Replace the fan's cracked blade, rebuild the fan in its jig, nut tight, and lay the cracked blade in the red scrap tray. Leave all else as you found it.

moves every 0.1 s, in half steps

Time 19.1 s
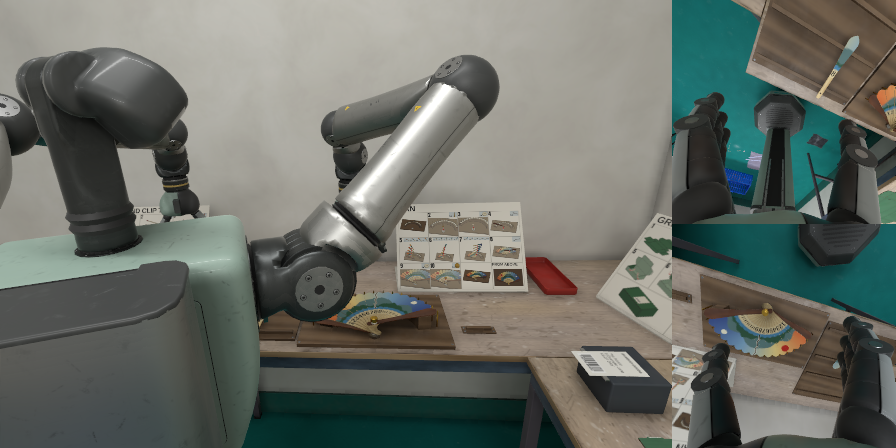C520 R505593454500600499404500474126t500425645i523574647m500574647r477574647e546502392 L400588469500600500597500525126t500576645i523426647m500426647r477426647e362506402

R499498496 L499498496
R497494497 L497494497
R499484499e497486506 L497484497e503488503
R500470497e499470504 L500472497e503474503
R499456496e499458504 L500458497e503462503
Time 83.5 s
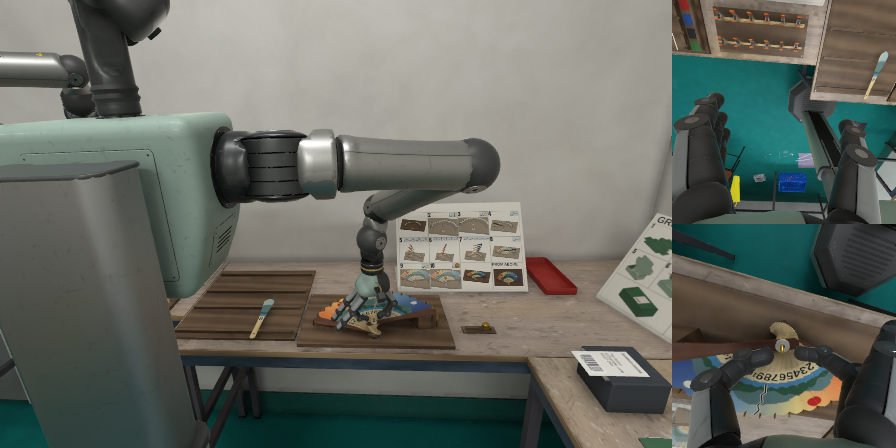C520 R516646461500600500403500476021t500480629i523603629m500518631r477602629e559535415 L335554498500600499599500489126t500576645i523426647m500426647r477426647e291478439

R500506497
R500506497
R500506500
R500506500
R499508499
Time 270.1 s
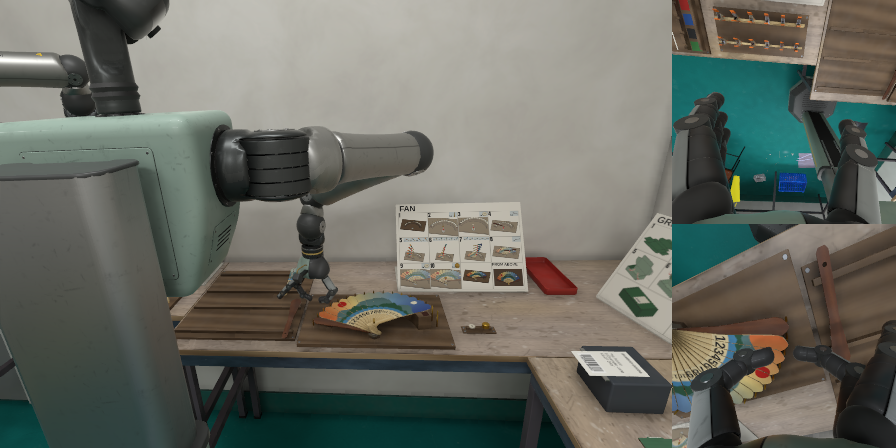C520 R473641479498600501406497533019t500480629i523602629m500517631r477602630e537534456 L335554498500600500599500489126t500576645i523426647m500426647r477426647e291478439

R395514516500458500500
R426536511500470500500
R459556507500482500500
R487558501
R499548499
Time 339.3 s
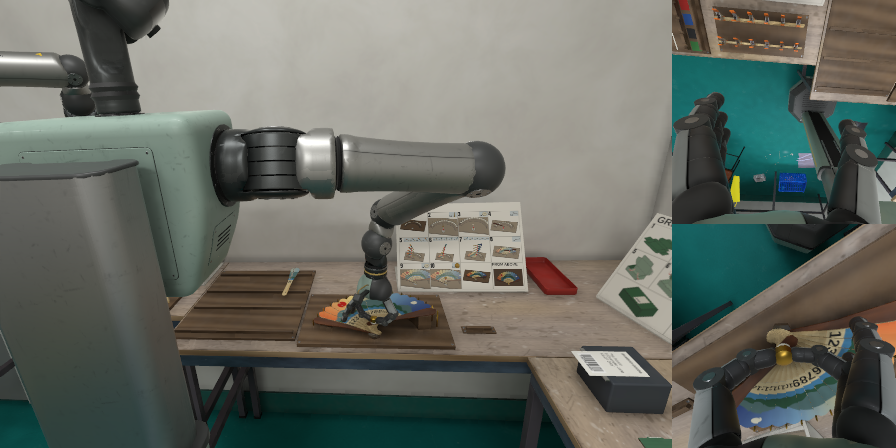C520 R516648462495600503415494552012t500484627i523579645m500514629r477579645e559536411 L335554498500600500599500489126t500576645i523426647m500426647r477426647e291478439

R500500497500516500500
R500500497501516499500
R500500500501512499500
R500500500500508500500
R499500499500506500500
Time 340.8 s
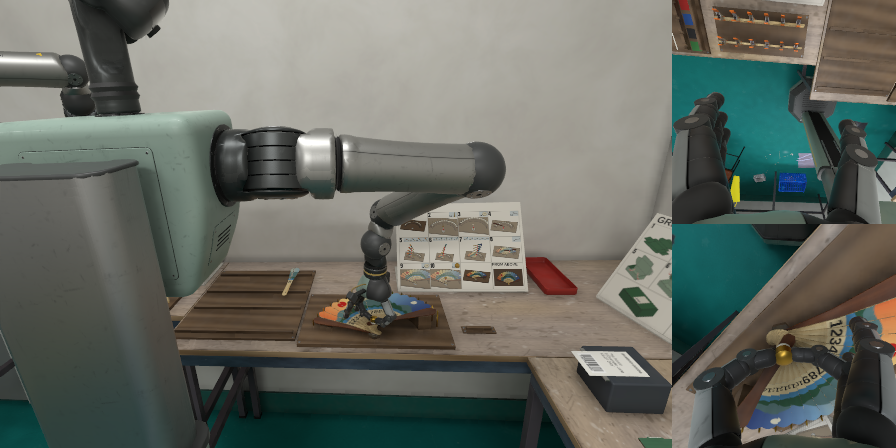C520 R516648462496600504429495570012t500484627i523579645m500514629r477579645e559536410 L335554498500600500599500489126t500576645i523426647m500426647r477426647e291478439

R500500497500516500500
R500500497500516500500
R499498499500500500500
hold
hold
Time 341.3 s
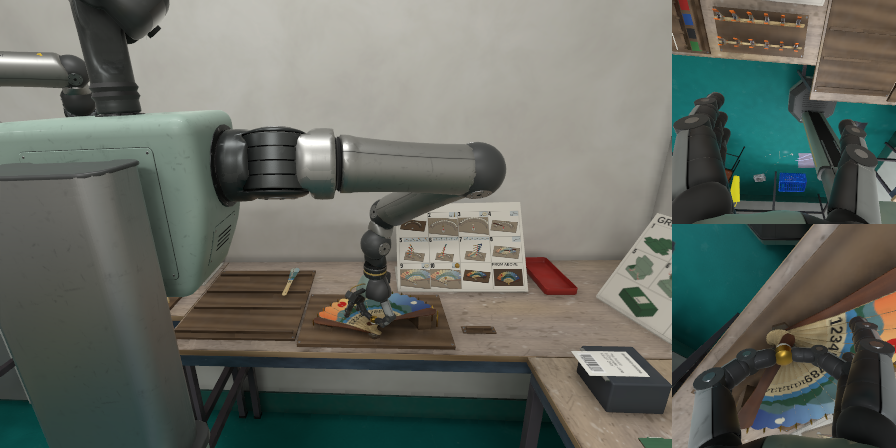C520 R516648462496600504432494573012t500484627i523578645m500514629r477579645e559536410 L335554498500600500599500489126t500576645i523426647m500426647r477426647e291478439

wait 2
Rt500514492i500499500m500477484
Rt500507497m500487494
Rt500499500i500501500m500499500
Ri500501500m500500501
Rm500500499
Rt500500499m500500499
R500500497t500499499m500501499
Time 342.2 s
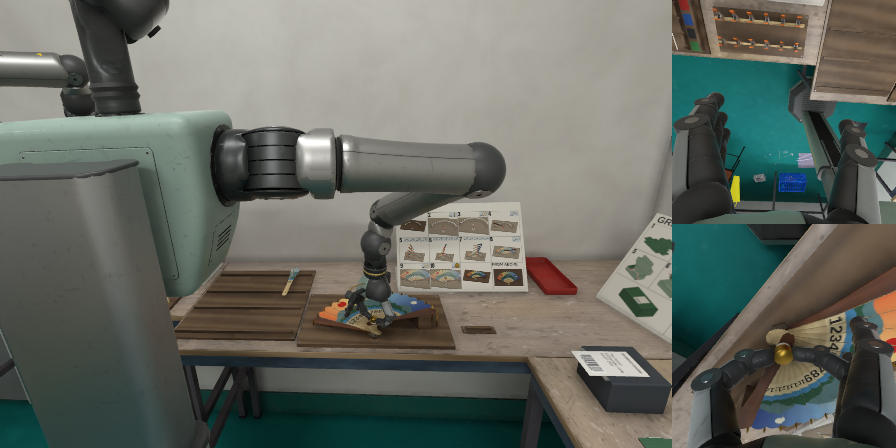C520 R516648462496600504432495573016t500482628i523579645m500515630r477579645e559536410 L335554498500600500599500489126t500576645i523426647m500426647r477426647e291478439

Rt500498499m500502499
Rt500498500
Rm500501500
hold
hold
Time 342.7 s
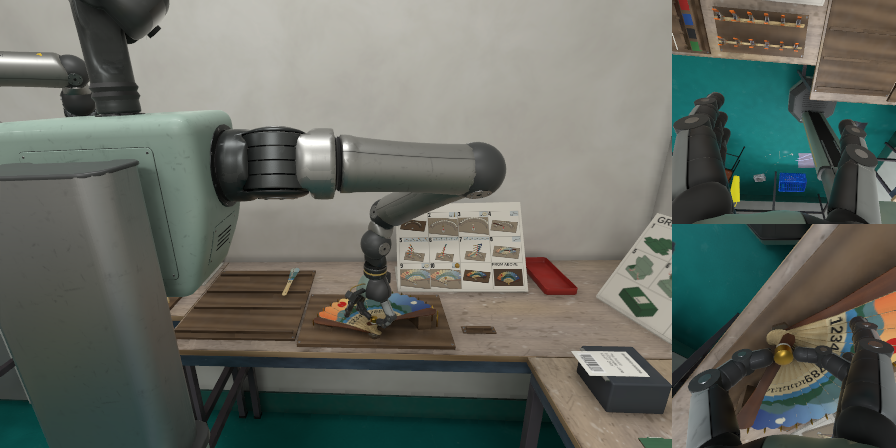C520 R516648462496600504432495573020t500480627i523579645m500517629r477579645e559536410 L335554498500600499599500489126t500576645i523426647m500426647r477426647e291478439

R497480500t500500501i500523484m500501501r500523484
R487460504500496500500t500502501i500522485m500498500r500522485
R455458517500484500500t500501501i500519487m500500501r500519487
R423468530500472500500t500501501
R403482542499464499500
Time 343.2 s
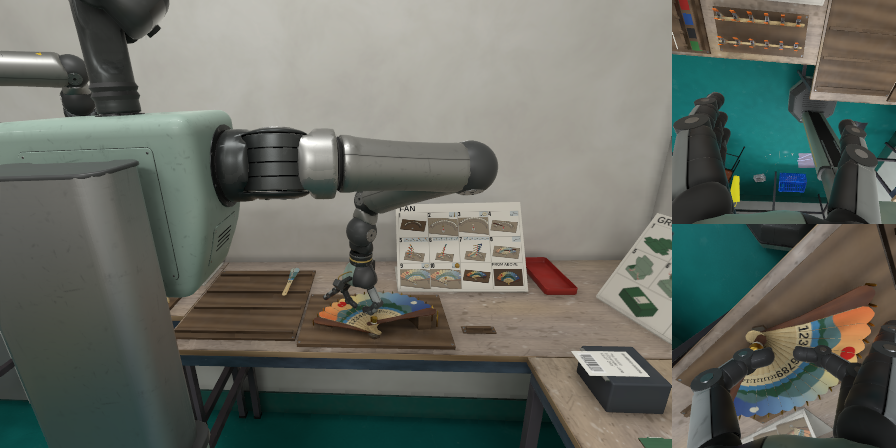C520 R505640466495600504422494562019t500481629i523602630m500517630r477602629e558536416 L335554498500600500599500489126t500576645i523426647m500426647r477426647e291478439

R396494546499462499500e459516616
R392500544500460500500
R394498543500462500500i500502498
R395498547500462500500
R402498554501464499500
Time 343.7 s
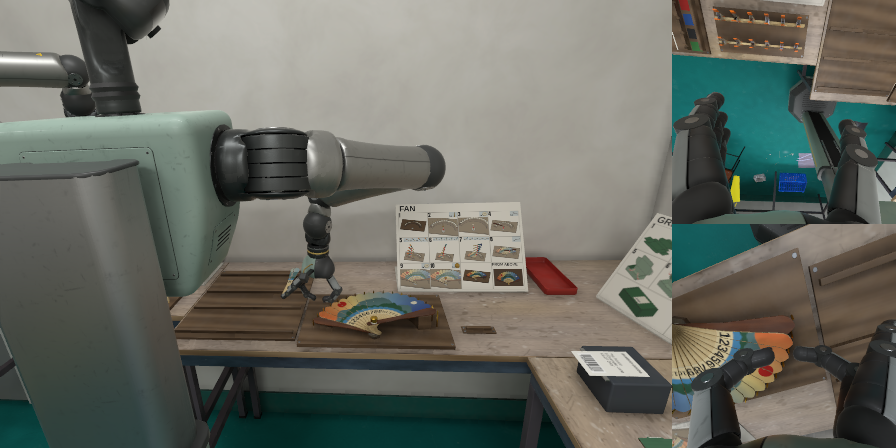C520 R477640480495600501405495531019t500481629i523601631m500517631r477603629e544541446 L335554498500600500599500489126t500576645i523426647m500426647r477426647e291478439

R409498567501470499500e416506594
R417498581500474500500e412498587
R430498591500480500500
R443498596501486499500
R455496603501492499500
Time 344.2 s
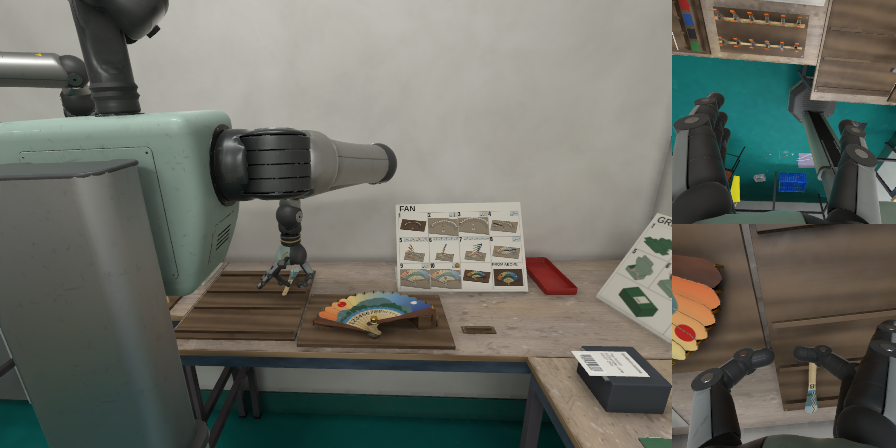C520 R457640503496600500401496511019t500481629i523601631m500517631r477603629e522542468 L335554498500600499599500489126t500576645i523426647m500426647r477426647e291478439

R467494609501496499500
R472496612
R475498609501500499500
R479508604
R482522590
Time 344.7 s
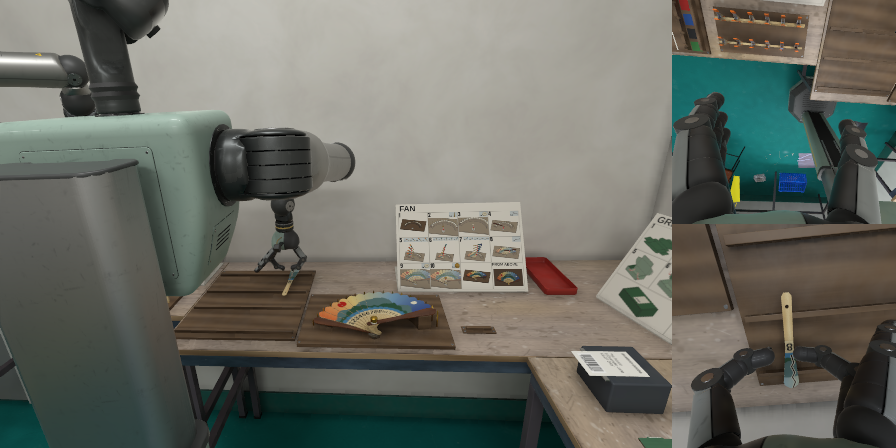C520 R450642533497600499401497510019t500481629i523601631m500517631r477603629e497541479 L335554498500600500599500489126t500576645i523426647m500426647r477426647e291478439

R490542561
R498558530503500497500
R504558510
R503546500
R503526497
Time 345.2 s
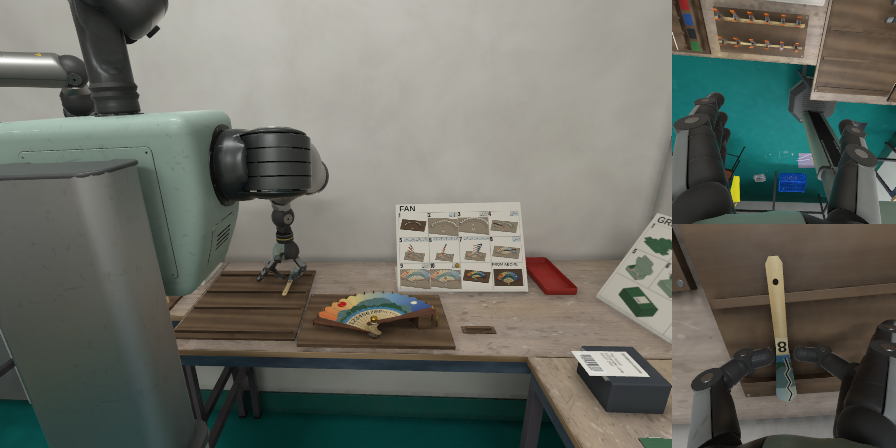C520 R448655539498600499401498510019t500481629i523601631m500517631r477603629e480549480 L335554498500600500599500489126t500576645i523426647m500426647r477426647e291478439

hold
hold
hold
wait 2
R503498494
R504498493
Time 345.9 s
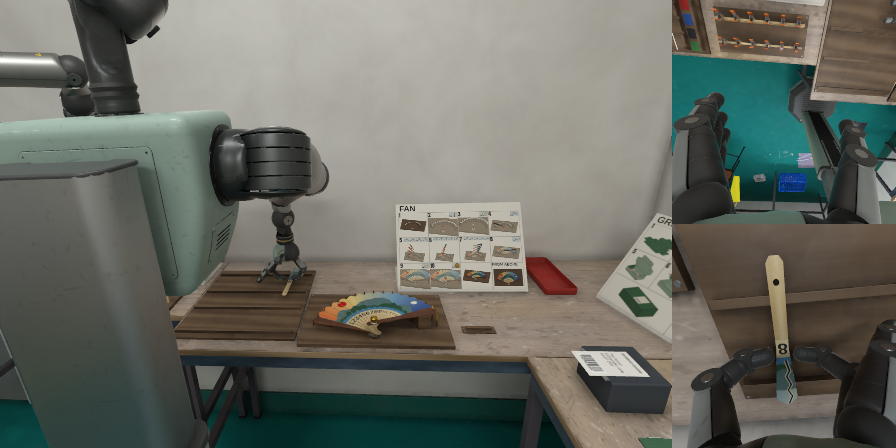C520 R448655539498600500401498510019t500481629i523601631m500517631r477603629e481550480 L335554498500600499599500489126t500576645i523426647m500426647r477426647e291478439

hold
hold
hold
R501504499
R501510499501502501500
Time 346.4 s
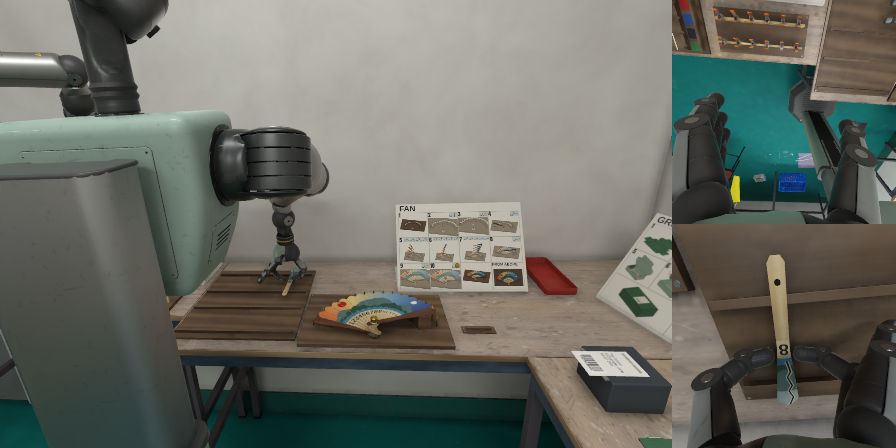C520 R449656539498600500401498510019t500481629i523601631m500517631r477603629e481550480 L335554498500600499599500489126t500576645i523426647m500426647r477426647e291478439

R503510497
R503508497
hold
R501500496
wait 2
Rt500503500i500502498m500497500
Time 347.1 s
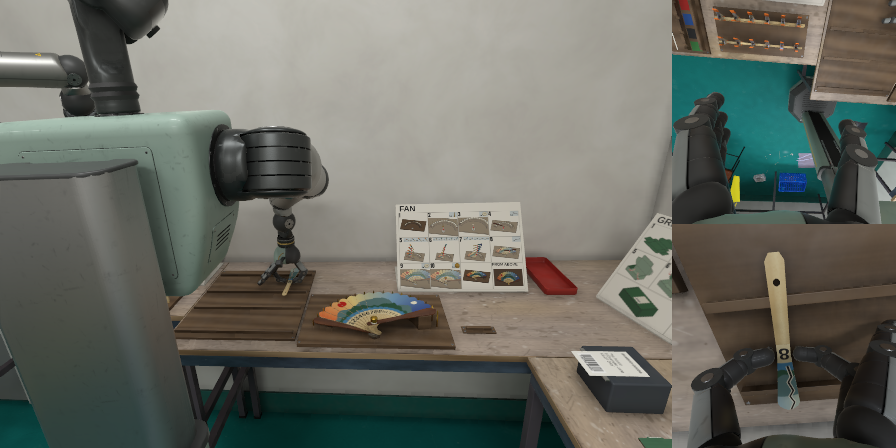C520 R449658539498600500401498511019t500481629i523601631m500517631r477603629e480552480 L335554498500600499599500489126t500576645i523426647m500426647r477426647e291478439

Rt500505500m500495500
Rm500495500
Rt500504500m500495500
Rt500504500m500495500
Rm500495500
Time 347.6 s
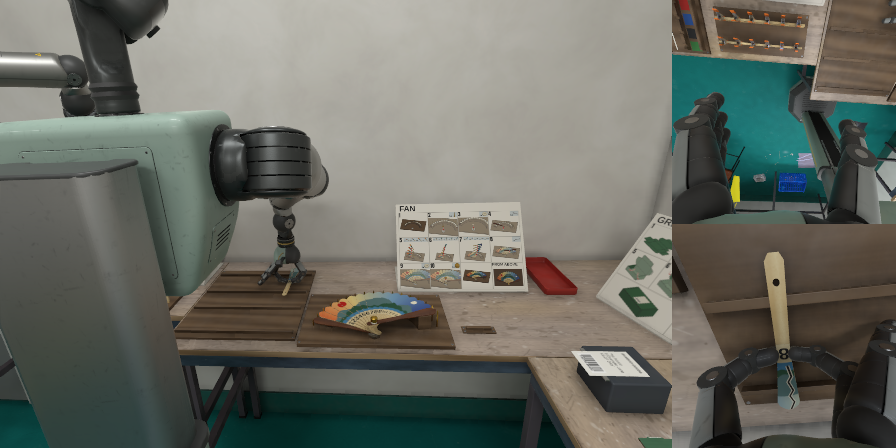C520 R449658539498600501401498511009t500485630i523600631m500512631r477603629e480551480 L335554498500600499599500489126t500576645i523426647m500426647r477426647e291478439

Rt500500499i500501499m500497498r500499501
Rt500501498i500499501m500496497r500497503
R501488496i500497502r500495504
R501466496t500503498i500497502m500495498r500495504
R501440496t500504498i500497502r500496504e521460510
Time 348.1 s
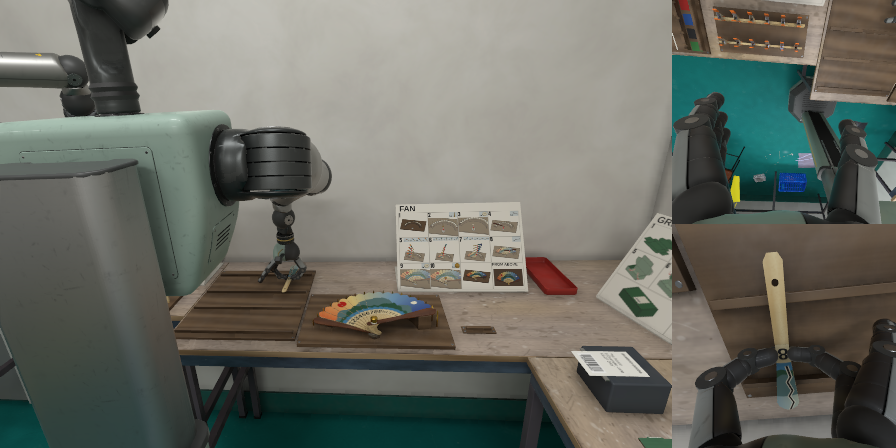C520 R449653539498600501401498511009t500485629i523597634m500511631r477597634e482550480 L335554498500600499599500489126t500576645i523426647m500426647r477426647e291478439

R503422492500504500500i500494504r500494504
R510420470499518501500i500493505r500496503
R522438437499542501500r500499501
R532450410500562500500e606474474
R538462396500574500500e599466470
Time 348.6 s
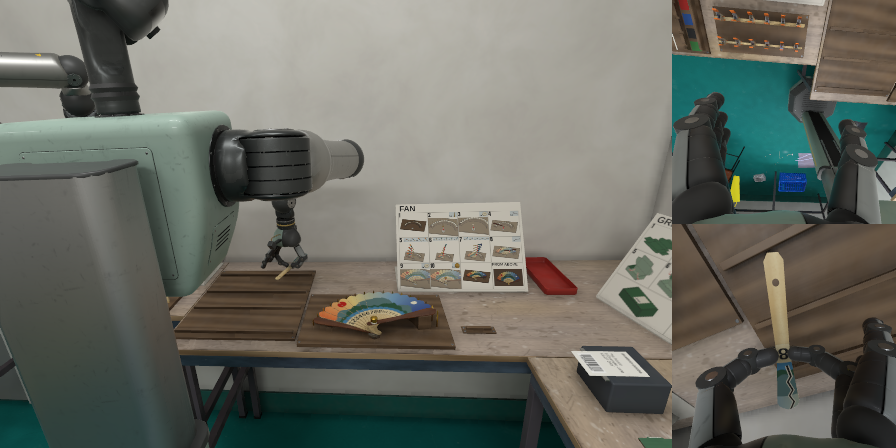C520 R453636525498600502410498544009t500485629i523590639m500511631r477593637e503539478 L335554498500600499599500489126t500576645i523426647m500426647r477426647e291478439

R541470387499578501500e594462464
R539472383500580503500e585462461
R543474384499580501500e578464457
R550476389499578501500e574468453
R560482396499574501500e570474448
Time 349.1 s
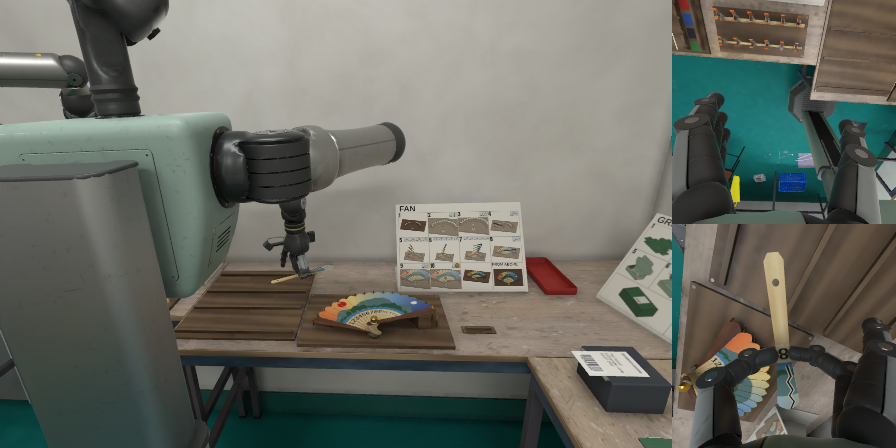C520 R464629498499600504457496590009t500485629i523589639m500511631r477595636e526530466 L335554498500600499599500489126t500576645i523426647m500426647r477426647e291478439

R570484400499570501500e575480437
R579488406499566501500
R587494414499560501500
R593494420499554501500
R597498424497548500500
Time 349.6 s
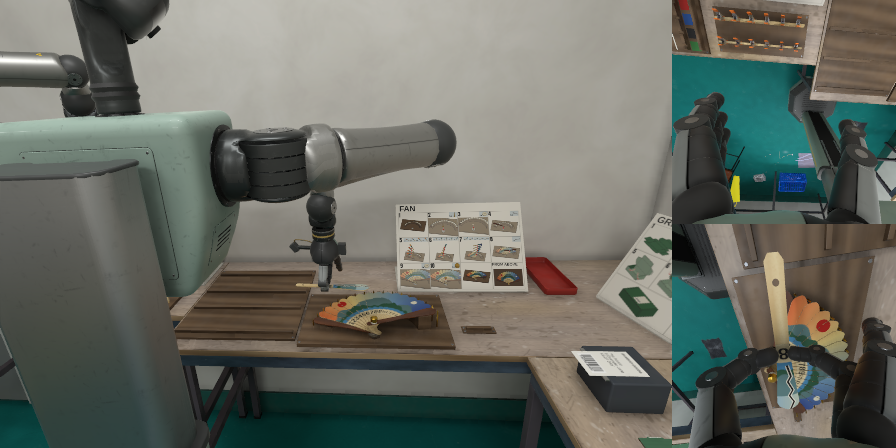C520 R489626472500600504519496598009t500485629i523589639m500511631r477595636e548528443 L335554498500600499599500489126t500576645i523426647m500426647r477426647e291478439

R600500430499546499500
R601500432500546500500
R598500431500546500500
R598500431500546500500
R600498430500546500500
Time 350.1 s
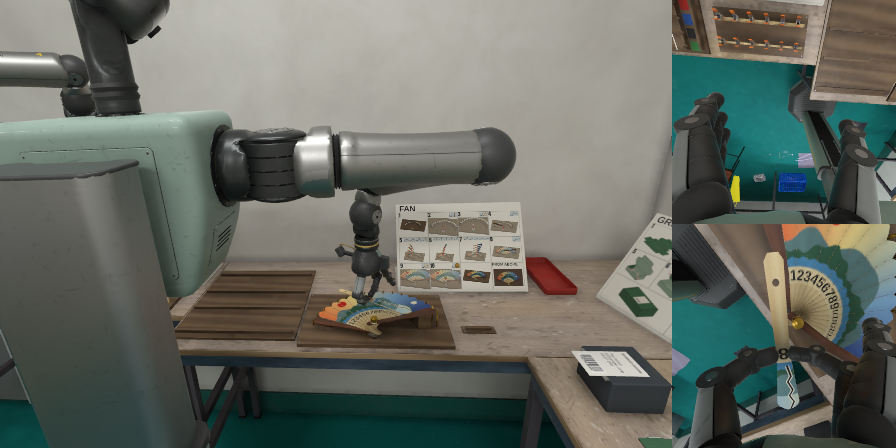C520 R516626454502600503559496581009t500485629i523589639m500511631r477595636e561529405 L335554498500600499599500489126t500576645i523426647m500426647r477426647e291478439

R598498431500546500500
R600500433499546499500
R598500434499546499500e481506387
R600500433500546500500e477496391
R598500431500546500500t500503499i500499500m500494497e474486411
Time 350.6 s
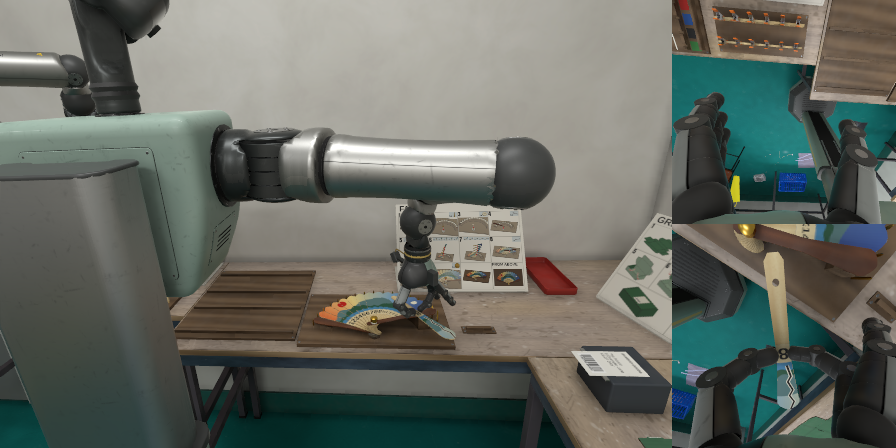C520 R544626436503600502588497548009t500485629i523589639m500511631r477595636e557529370 L335554498500600499599500489126t500576645i523426647m500426647r477426647e291478439

R600498430499546499500e472490423
R598498431500546500500
R598500431500546500500
R600500433499546499500
R598498434500544497500e485500470
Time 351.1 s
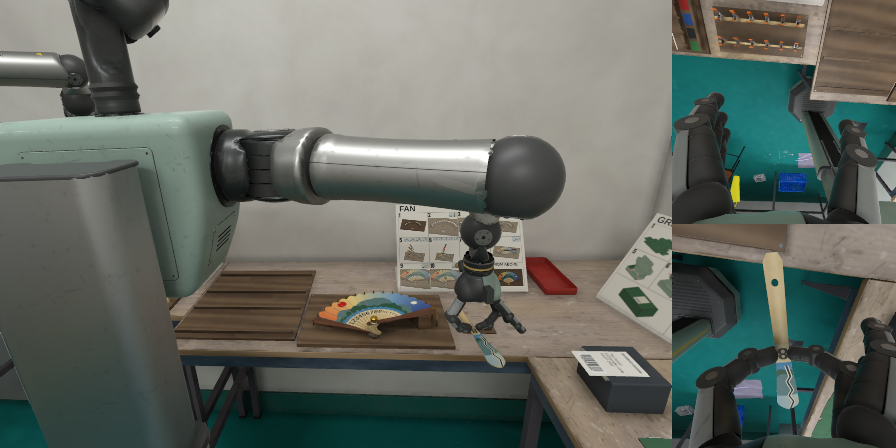C520 R571626418503600500600497506009t500485630i523588639m500511631r477595636e550527354 L335554498500600500599500489126t500576645i523426647m500426647r477426647e291478439

R595498434501544499500e486504474
R583498441500540500500e494500489
R561498457499530499500e499502499
R540498472500520497500
R516498487
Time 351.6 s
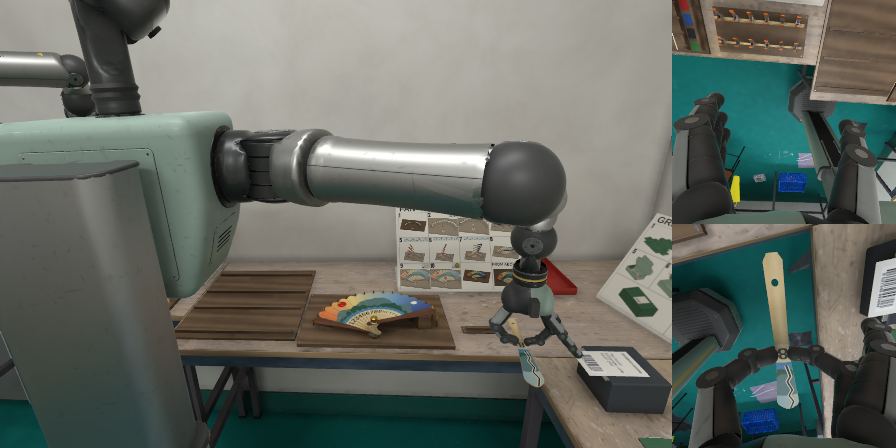C520 R589626406503600499597497478009t500485630i523588639m500511631r477595636e548528350 L336554498500600500599500489126t500576645i523426647m500426647r477426647e291478439

hold
hold
R499498499
hold
B502496501
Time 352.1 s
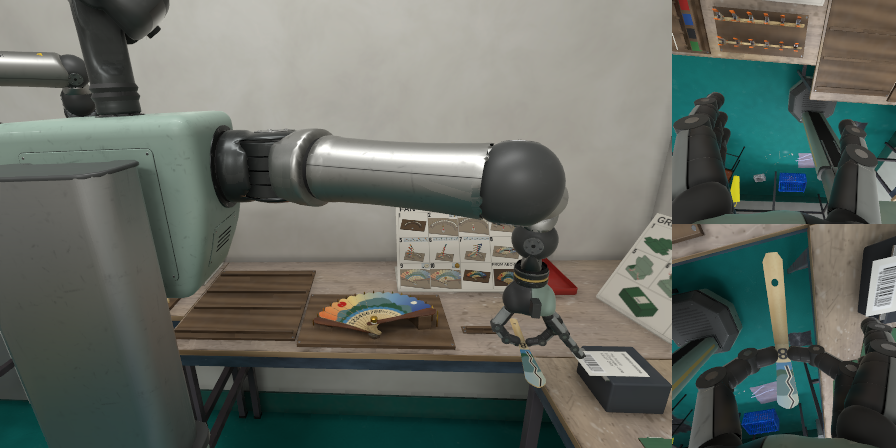C520 R589626406504600499597496478009t500485630i523588639m500511631r477595636e548527350 L336554498500600500599500489126t500576645i523426647m500426647r477426647e291478439

B507489503
B513480505
R504504501499500501500 B518472506
B523465507
B527458509
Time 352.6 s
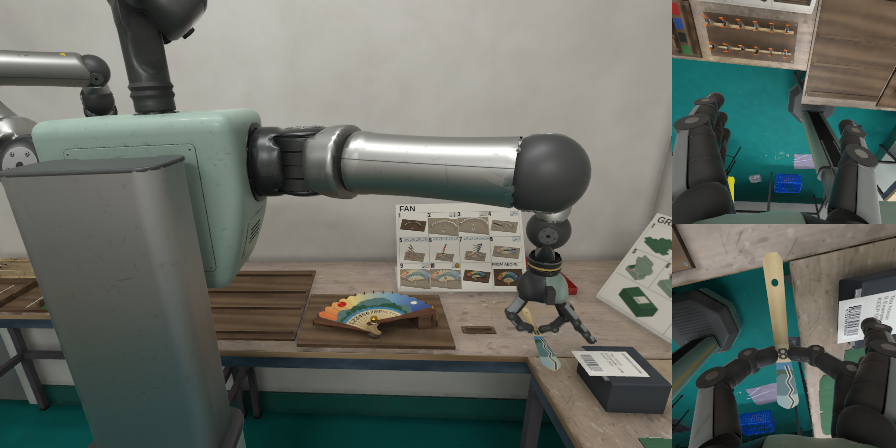C520 R603626417504600499598496480009t500485630i523588639m500511631r477595636e561527359 L348554504500600500600500491126t500576645i523426647m500426647r477426647e303478444

B530453511
R500498500 B534448512
B536445513
B537443513
B537443513
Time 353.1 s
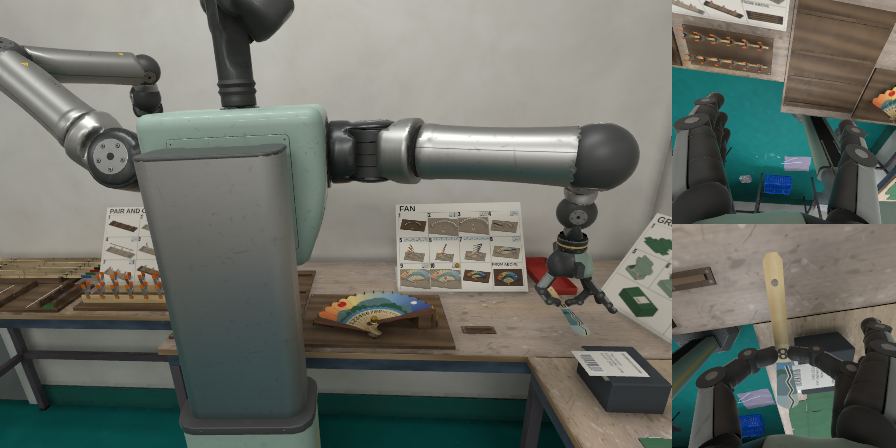C520 R632626443504600499599496485009t500485630i523588639m500511631r477595636e592527382 L373554517500600500600500496126t500576645i523426647m500426647r477426647e330478454

B537443513
B535446513
B533449512
B530454511
B526459509
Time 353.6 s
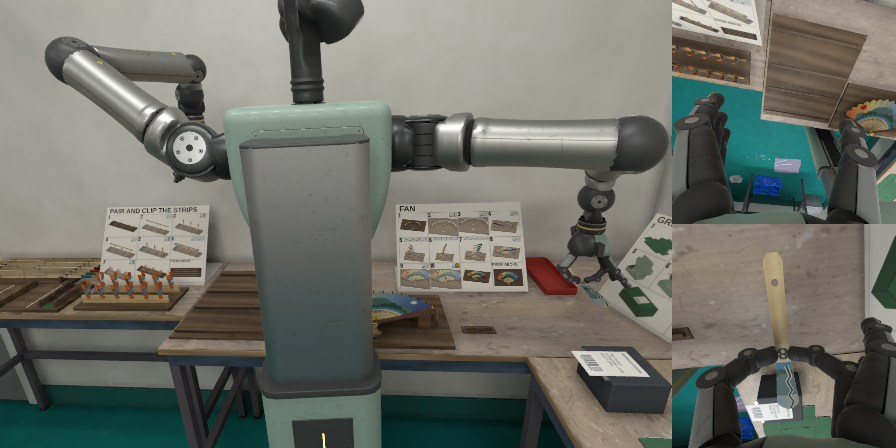C520 R659627468503600499599497489009t500485630i523588639m500511631r477595636e622527406 L397554531500600499600500500126t500576645i523426647m500426647r477426647e357478466

B523465508
B517473506
B512481505
B507489503
hold
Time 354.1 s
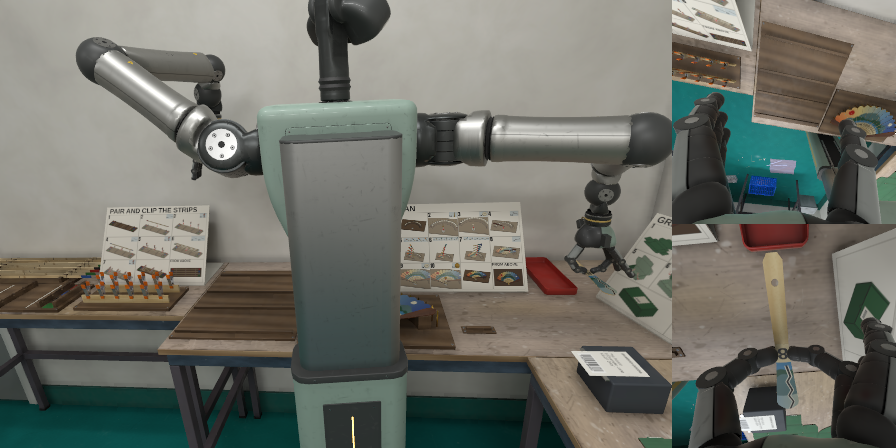C520 R669627478503600499600497491009t500485630i523588639m500511631r477595636e635527417 L406554536500600499600500502126t500576645i523426647m500426647r477426647e369478471

hold
hold
hold
hold
hold
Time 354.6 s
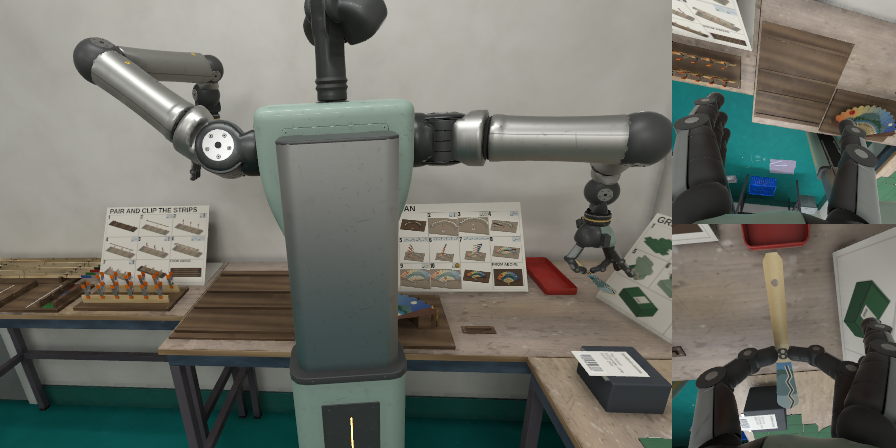C520 R669626478504600499600496491009t500485630i523588639m500511631r477595636e635527418 L406554536500600499600500502126t500576645i523426647m500426647r477426647e369478472

hold
hold
hold
hold
R501504518
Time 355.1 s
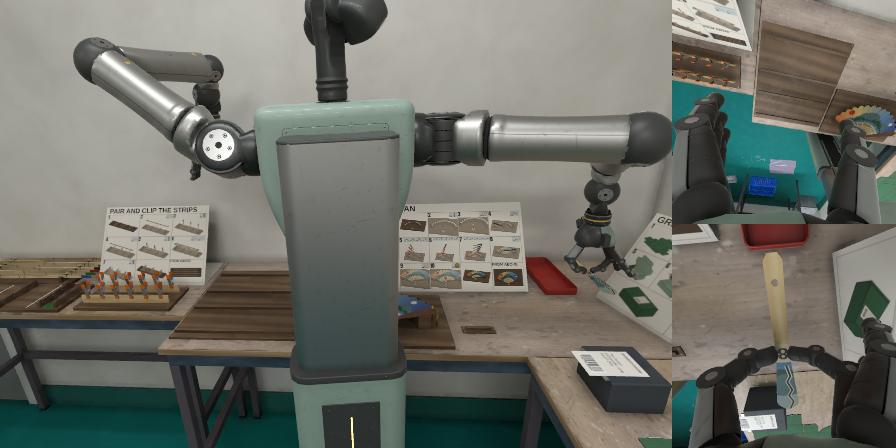C520 R669626478504600499599496491009t500485630i523588639m500511631r477595636e635527418 L405554536500600500600500502126t500576645i523426647m500426647r477426647e369478472

R505508542503498500500
R507514567504496499500
R506518581504494499500
R506518589504494499500
R509518589506496500500
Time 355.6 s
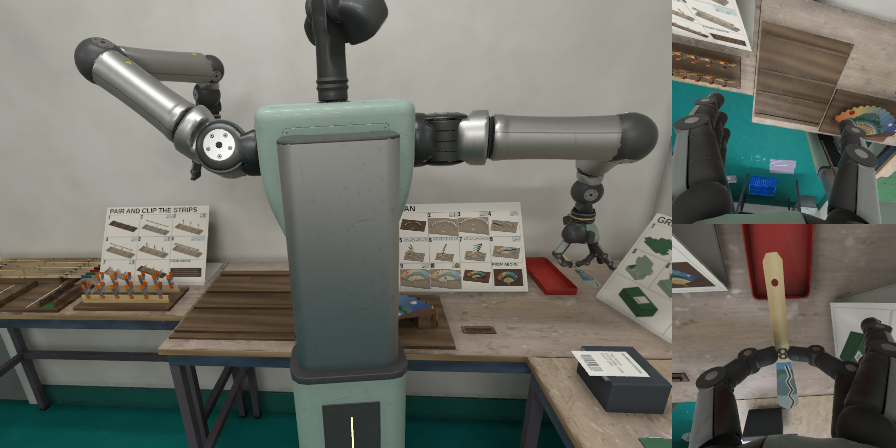C520 R671631499504600503600497495009t500485630i523588639m500511631r477595636e641529433 L406554536500600499600500502126t500576645i523426647m500426647r477426647e370478472

R509518589506496500500
R508518588506494497500
R508518591506494497500
R508516591507494499500
R508516591506494500500
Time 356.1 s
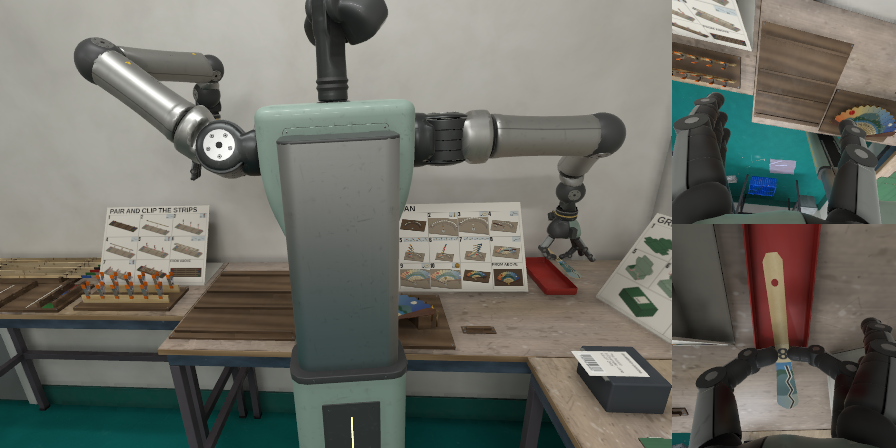C520 R673637524503600508600497500009t500485630i523588639m500511631r477595636e643530456 L406554536500600500600500502126t500576645i523426647m500426647r477426647e369478472

R508516585504496499500
R506512572504496499500
R505508551504498499500
R501502524
hold
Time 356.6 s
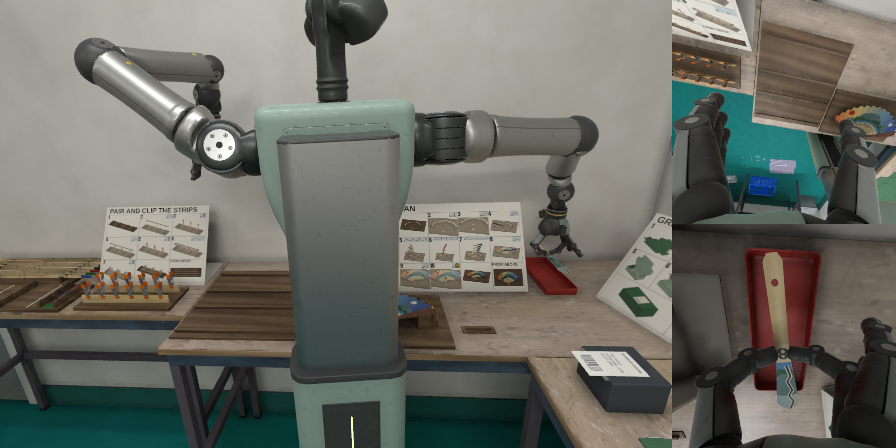C520 R675641539503599510600497502009t500485630i523588639m500511631r477595636e641532473 L406554536500600499600500502126t500576645i523426647m500426647r477426647e369478472

R500496497
hold
R499500499
R497512500
R497526500
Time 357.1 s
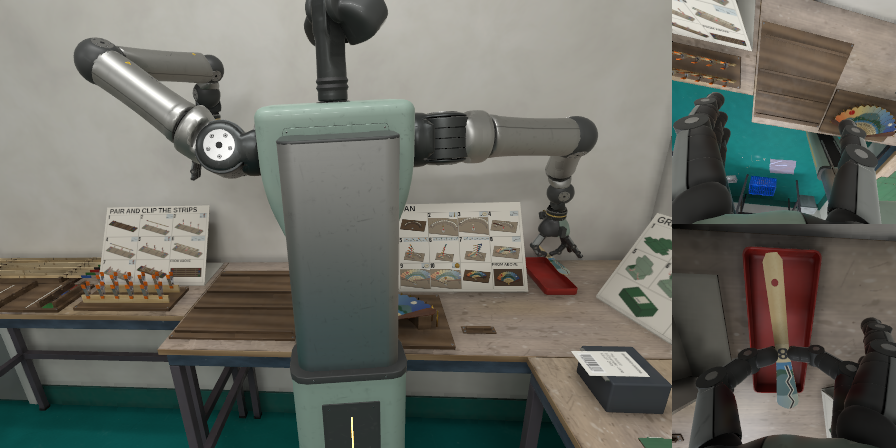C520 R675642538503599510600497502009t500485630i523588639m500511631r477595636e641533474 L406554536500600500600500502126t500576645i523426647m500426647r477426647e369478472

R497536503
R497540500
R497538500
R499536499501500499500
R499532499
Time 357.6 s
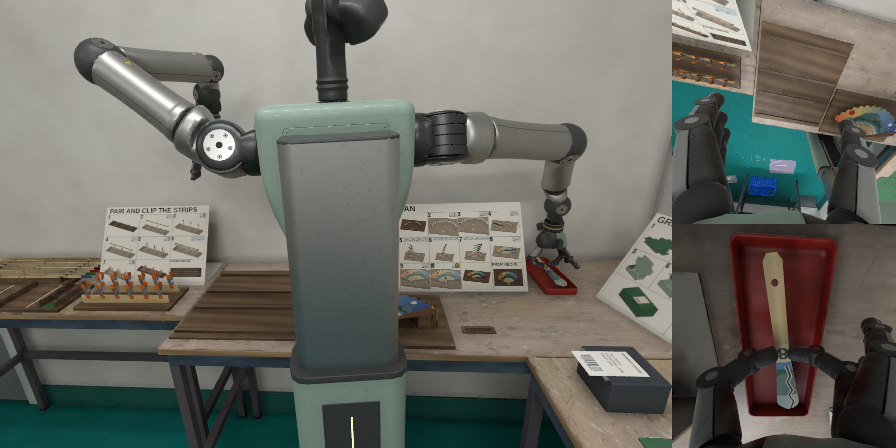C520 R674654539503599511600497502009t500485630i523588639m500511631r477595636e639537479 L406554536500600500600500502126t500576645i523426647m500426647r477426647e369478472

R499526499
R500520500
R499514499
R499506499
hold
